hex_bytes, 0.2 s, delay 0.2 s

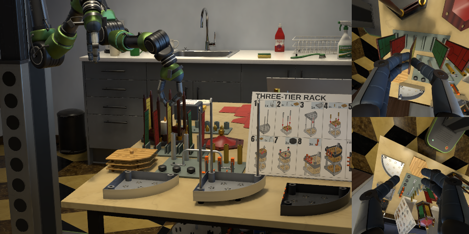R -276 223 1880, 0 100 0, -22 0 98, 45, tips 0 -31 145, 12 31 147, -12 31 147. L -38 431 2126, -13 99 3, 96 14 -23, 0, tips 0 8 144, 12 -7 146, -12 -7 146. Base. Camera 639, -1 22 97, 100 2 0

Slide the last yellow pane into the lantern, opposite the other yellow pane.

800800800800800800A468008008008008008008008008008047FC7FD800800800FFF800800800800800800800800800800800800
